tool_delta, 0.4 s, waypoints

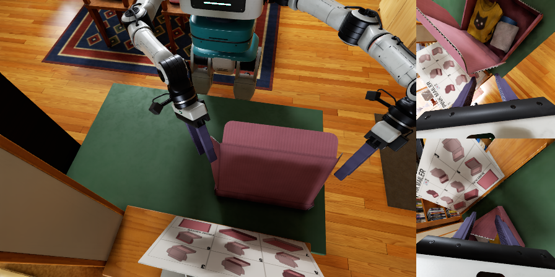R -36 644 307, 28 81 -51, -50 58 65, 56. L 344 638 239, -45 80 -39, 68 59 43, 56. Base. Camera 903, -4 87 49, 100 5 0

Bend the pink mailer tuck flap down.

R490490501500500501500 L511493505499502499500 B500500500
